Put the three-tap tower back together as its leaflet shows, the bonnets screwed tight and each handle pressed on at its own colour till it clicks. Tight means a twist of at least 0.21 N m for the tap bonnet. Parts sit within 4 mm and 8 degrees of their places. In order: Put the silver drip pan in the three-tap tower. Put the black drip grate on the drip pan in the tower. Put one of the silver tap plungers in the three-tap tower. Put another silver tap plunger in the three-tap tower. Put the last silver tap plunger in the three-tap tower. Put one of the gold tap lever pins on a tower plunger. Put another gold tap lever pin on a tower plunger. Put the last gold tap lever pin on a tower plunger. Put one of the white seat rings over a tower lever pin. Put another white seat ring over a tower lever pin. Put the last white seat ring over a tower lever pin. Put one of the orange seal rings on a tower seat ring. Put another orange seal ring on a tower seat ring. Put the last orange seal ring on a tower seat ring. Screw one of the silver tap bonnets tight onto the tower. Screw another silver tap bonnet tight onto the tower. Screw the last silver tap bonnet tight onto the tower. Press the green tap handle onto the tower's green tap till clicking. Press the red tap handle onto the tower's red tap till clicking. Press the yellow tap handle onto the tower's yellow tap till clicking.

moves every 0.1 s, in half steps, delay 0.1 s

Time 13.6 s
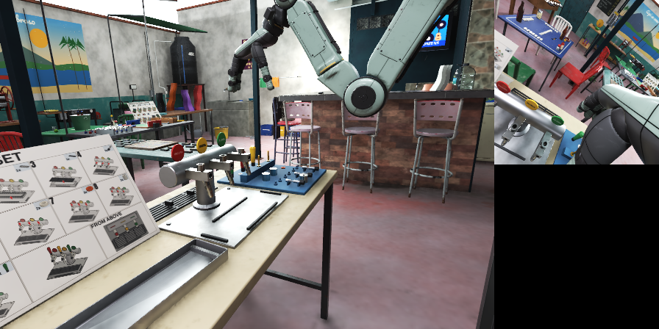C515 R502500480500600500416500554115t519487648i527625649m505626650r484626645e577510442

hold
Rt500498500i500503499m500501500
Rt500490496i500512494m500507496r500503498
Rt499481489i500521487m500512491r500510494
Rt502475483i500524481m500522484r500520487
Rt503480483i500519482m500521483r500521485
Rt501488489m500513489r500518484
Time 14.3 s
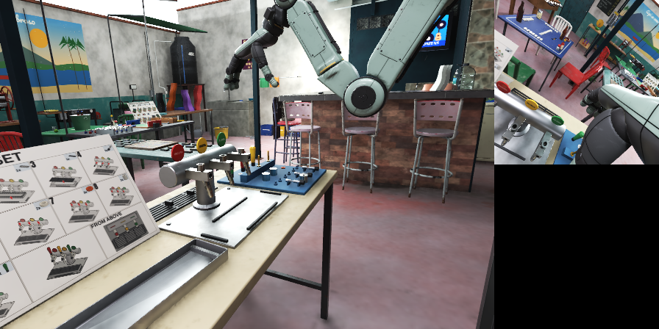C515 R502500480500600500416500554115t519468637i527645638m505639640r484637639e577510442

Rt497495495m500508493
Rt498499498r500506494
Rt499501500i500498501m500501500r500501500
R495508486t500504503i500495505m500495505r500496505
R486520463498500500500t500507507i500492508m500491508r500492508
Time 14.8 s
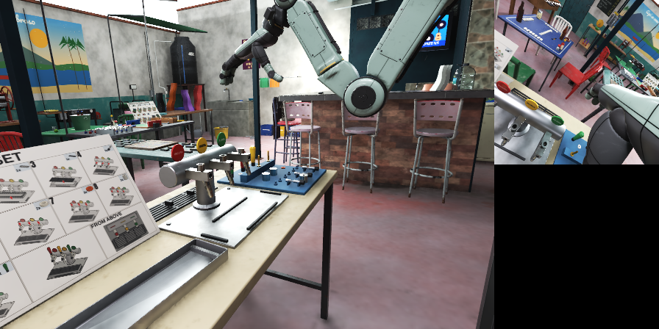C515 R502500480500600500416500554115t519457626i527655627m505655628r484656623e577510442

R478532440498500502500t500510509i500490509m500490509r500490509
R472540422498500502500t500511508i500489509m500489509r500489509
R469546415496500502500t500511507i500489508m500489508r500489508
R467550413496500502500t500508506i500489508m500489508r500489508
R465552413496500502500t500505503i500489507m500489507r500489507
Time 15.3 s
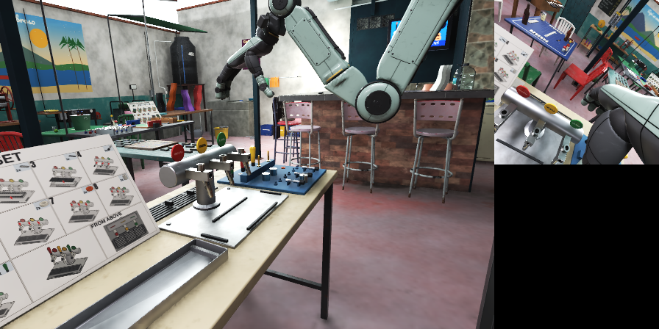C515 R496509463499600498416500554115t519471638i527640640m505640641r484641636e581513433

R463552413496500504500t500503502i500494504m500495503r500493504
R463554415496500504500t500502501i500494503m500495502r500495503
R463554415t500504502i500495502m500496502r500496502
R463556415496500502500t500507504
R464556417494498505500t500505502i500497501m500499500
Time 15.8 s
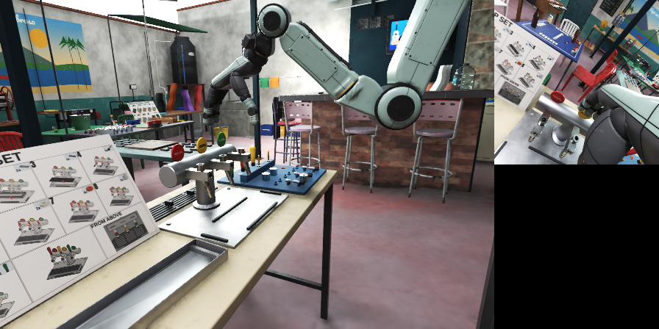C515 R486523439497600496416500554115t519478643i527628648m505628648r484629644e586515423

R464554417t500516504i500490504m500495501
R464554417496500504500t500501500i500501500m500500501
R464556417496500504500t500502501i500500501m500499501
R464558417494500503500t500496500i500505498m500502499
R464558417
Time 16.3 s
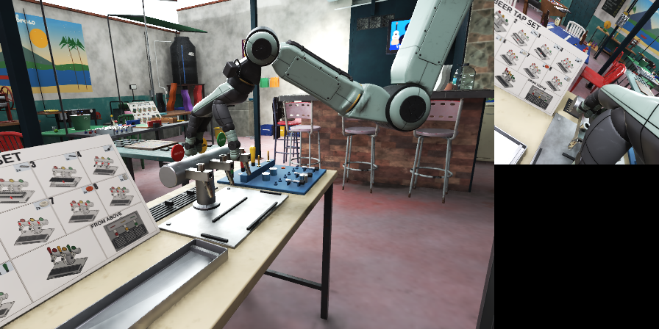C515 R477537419495600493416500554115t519488646i527623650m505625650r484627645e586515417

R464558419496500504500m500501500
R464558419496500504500
R464560419496500504500
R464558419496500504500
R466560419496500502500
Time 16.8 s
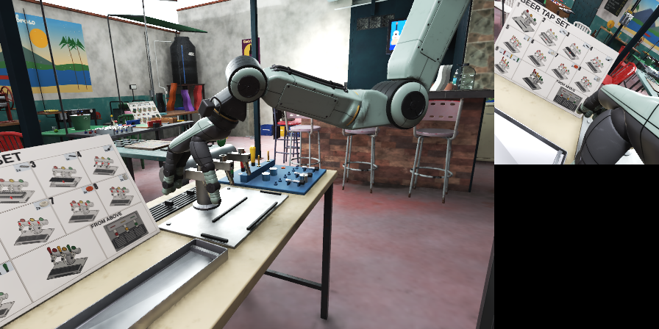C515 R466555393493599490416500554115t519486647i527621650m505626649r484627645e580513410

R464558423496500502500
R467558429496500504500
R474556440496502504500
R482552458
R488544477
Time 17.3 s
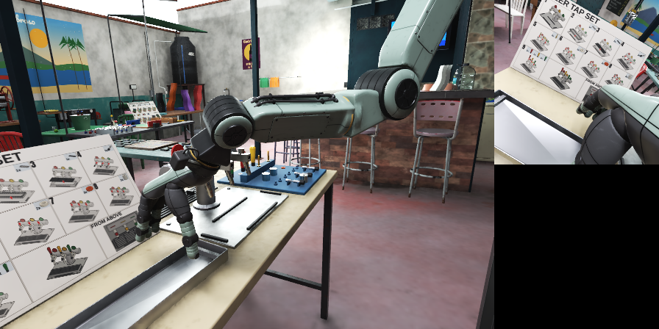C515 R458572373491599488416499554115t519486647i527621650m505626650r484627645e569506400

R493536493
R498522500498500500500
R500508502
hold
hold
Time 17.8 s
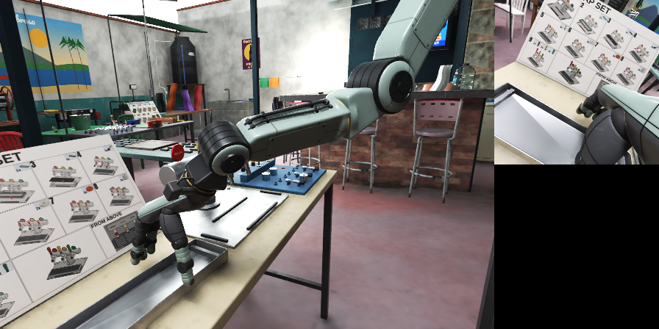C515 R456580369491599487416500554115t519486647i527621650m505626650r484627645e566504398

hold
hold
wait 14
R500508500
R500518500500498502500
R502522500
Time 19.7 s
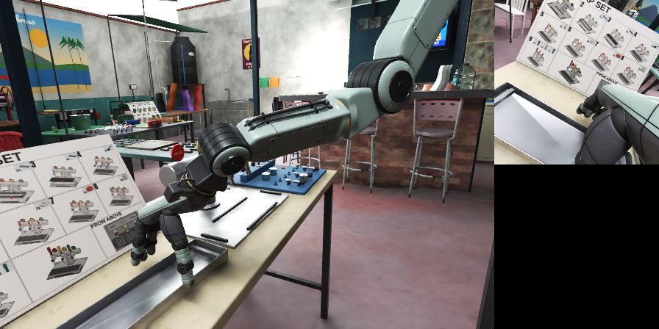C515 R456582369491599487416500554115t519486647i527621650m505626650r484627645e565503398

R502522500
R500520500
R500516500
R500510502
hold
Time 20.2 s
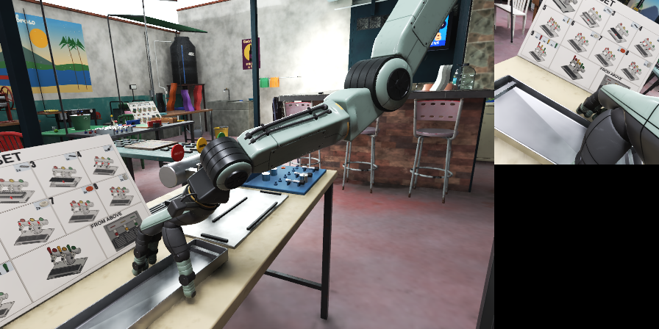C515 R456587369490599487416499553115t519486647i527621650m505626650r484627645e564502397

hold
hold
R502500500t500506502i500502500m500499501
Rt500511502i500498500m500496500r500497501
Ri500497500m500494500r500496501
Ri500496500r500496500
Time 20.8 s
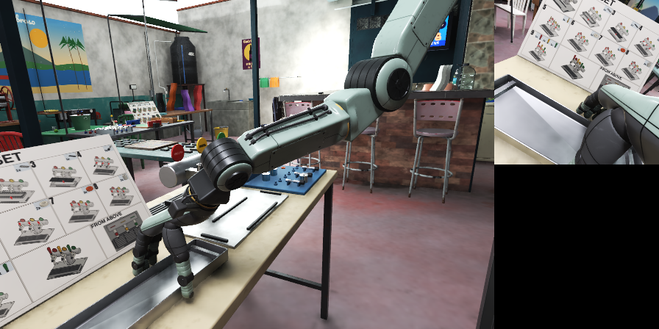C515 R456587369490599487416499554108t519494649i527620650m505624650r484626645e564502397

Rt500504500i500496500m500495500r500495500
Rt500504500i500496500m500495500r500495500
Rt500499500i500496500m500495500r500495500
Ri500501500m500495500r500495500
Rm500495500r500495500
Rm500499500r500495500
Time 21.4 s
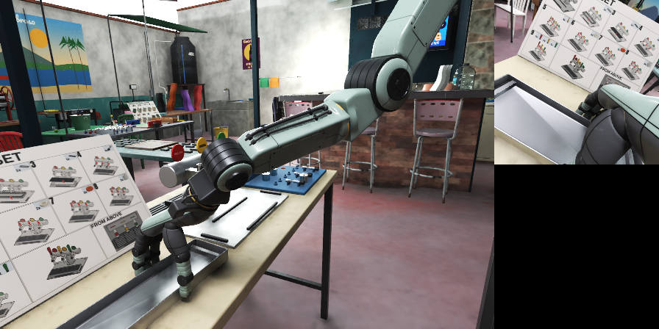C515 R456587370490599487416499554100t519496649i527616650m505615650r484616645e564502397

Rt500512501i500493501m500497500r500495500
Rt501529501i500484501m500492500
Rt502544498i500476501m500487500r500493501
Rt502544498m500487500r500492501
Rt502544496i500476500m500486499
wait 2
R500490500
R500480500
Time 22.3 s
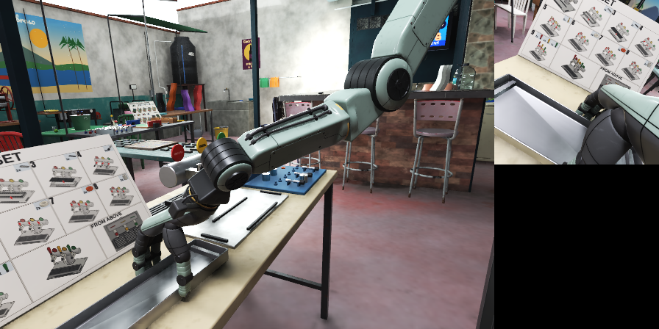C515 R456587370490599487415499553093t520500649i527612650m505613650r484612646e564503397

R498466500
R500460500
R500458500
R500464500
R500478500
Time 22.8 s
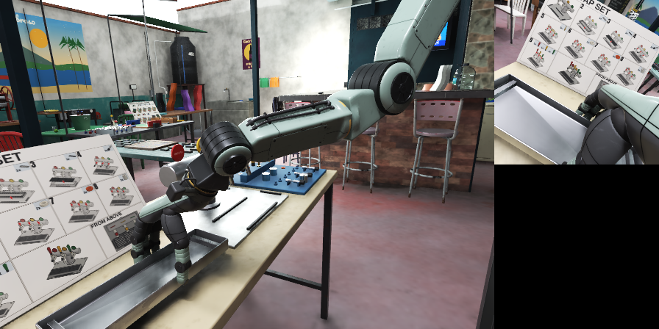C515 R456579370490599487416499554093t521500649i527612650m505613650r484612646e567504398

Rt500544496
hold
hold
R514484517498500502500
R530470535
R543460550
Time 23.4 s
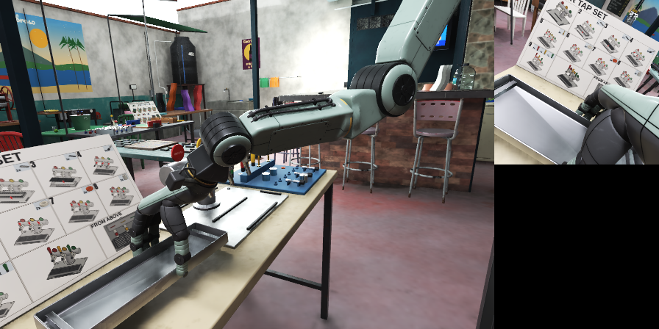C515 R457576371490599487416499554093t520500649i527613650m505613650r484612646e569506400

R548454556498500502500
R552452563500500504500t499544496m501486499r501493500
R557450567
R559448569500498502500
R559448569
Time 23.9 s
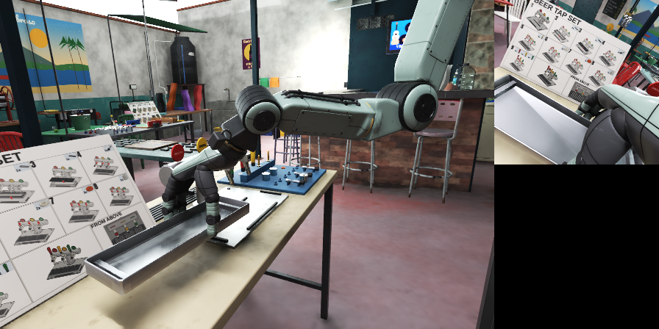C515 R470564387488598487416497554093t520500649i527612650m505613650r484612645e587515410

R559452571500498502500
R561458570500496502500
R563470572500492502500
R566482574500488502500
R566496574502486502500
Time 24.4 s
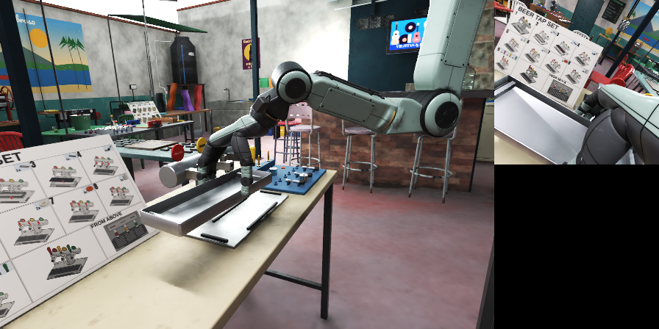C515 R487553406486598486414495550093t520500649i527612650m505613650r484613645e606520418

R564508574502486504500
R560522574502490502500
R553534573502494498500
R543548570502500496500
R537560569500504496500
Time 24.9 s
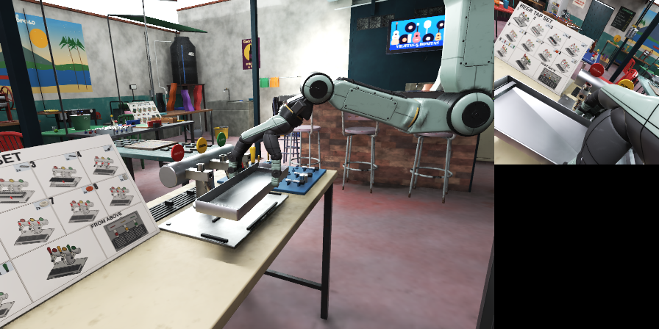C515 R504557426486598486409493540093t519500649i527612650m506613650r484613645e625520420

R535564569500506496500
R531560567500508496500
R522554558502508496500
R511546547502506496500
R499532534
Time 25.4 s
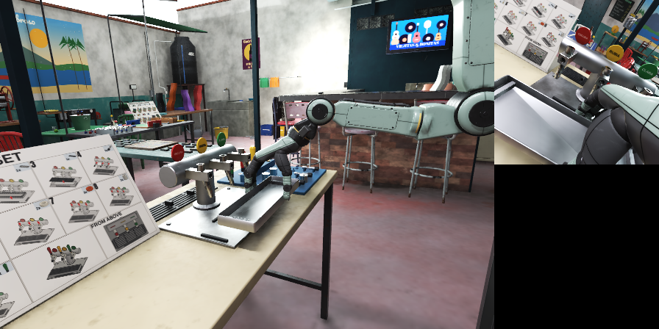C515 R512574444489598486410497544093t519500649i527612650m506613650r484613645e629519417

R492520521
R493508509500502500500
hold
R500496500
hold
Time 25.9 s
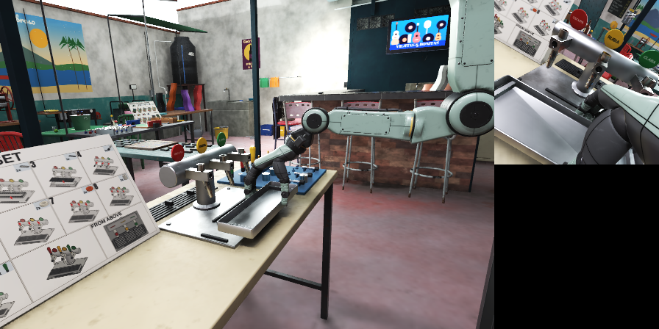C515 R511580449491599486411498546093t519500649i527612650m506613650r484613645e626520417

R500498502
R492498505
R485500510
R477500516502502500500
R472500519
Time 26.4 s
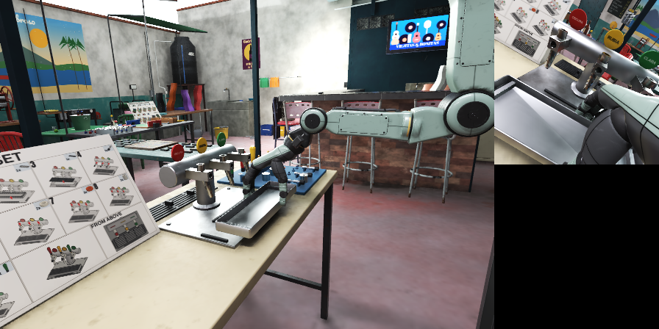C515 R510580450491599486411498546093t519500649i527612650m506613650r484613645e624520418

R470500519t501544496
R472502517
R475502515
R479500514502500502500
R485502512
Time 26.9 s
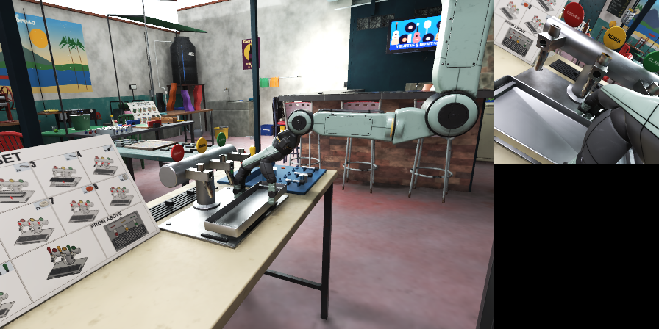C515 R502581455491599487412498547093t519500649i527612650m506613650r484613645e616520421

R489500507
R494500503
hold
hold
R502500500
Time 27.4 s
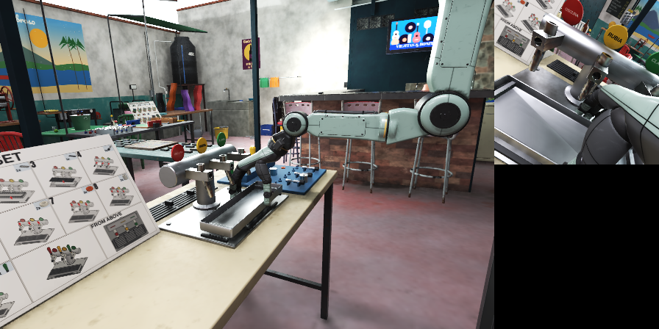C515 R499582457490599488412497547093t519500649i527612650m506613650r484613645e613520422

R502502500
R500504498500502500500
R500502498
R502500496
R503500494
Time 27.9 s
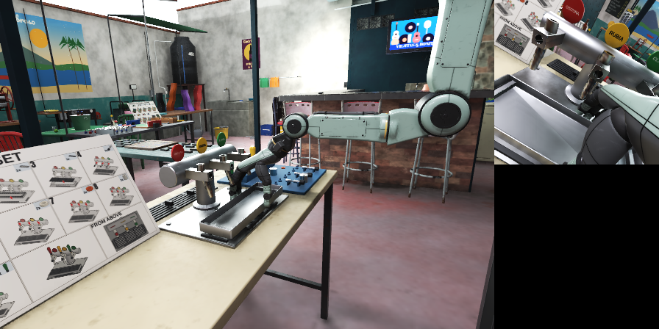C515 R499583457490599489412497547093t519500649i527612650m506613650r484613645e613520422

R501502494498500500500
R500504498496500500500
R500504502496500500500t502544497i499476500
R500504504496500500500
R500502504
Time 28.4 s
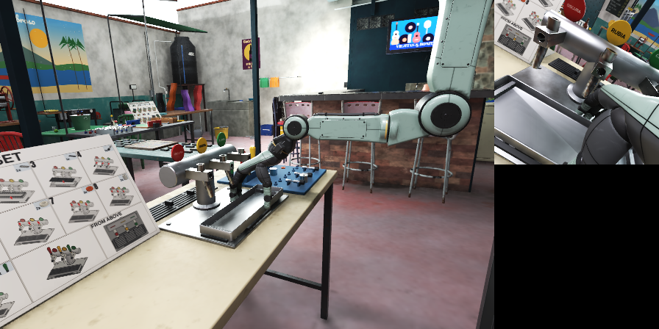C515 R499585456490599487412498547093t519500649i527612650m506613650r484613645e613520422

R500500502498500500500
hold
hold
R500502500t500522501i500488501m500493500r500496500
Rt500501500i500501500m500500501r500500501
Rt501500500m500501500r500501500
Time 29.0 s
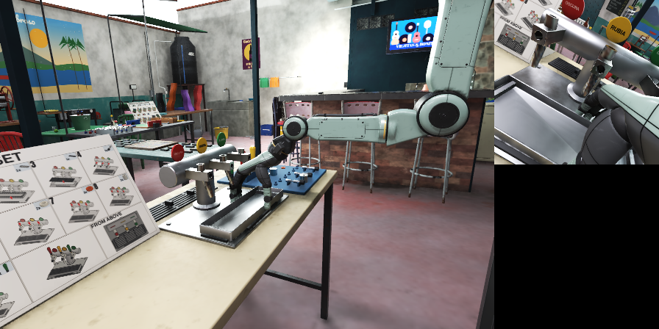C515 R499585456490598485412498547094t520499649i527612650m505612650r484612645e613520422

Rt500501500i500501500m500501500r500501500
Rt500500501i500501500m500501500r500501500
Rm500501500r500502500
Rt500496500i500505500m500506500r500505500
R500500500500500498500t500493499i500507500m500510500r500508500
Rm500508500
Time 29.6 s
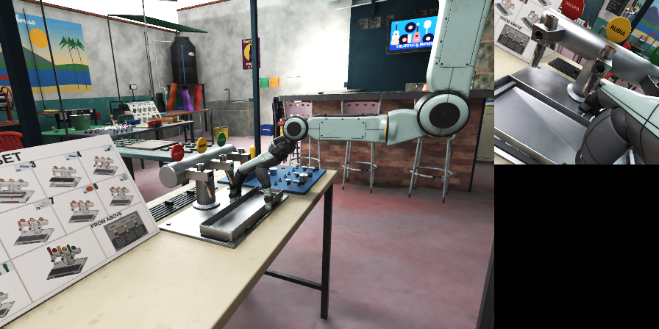C515 R499585456490598485412498547101t520496649i527616650m505616650r484616645e613520422

Rt500498500m500502500
hold
hold
R502494502502500504500
R504488502503500508500
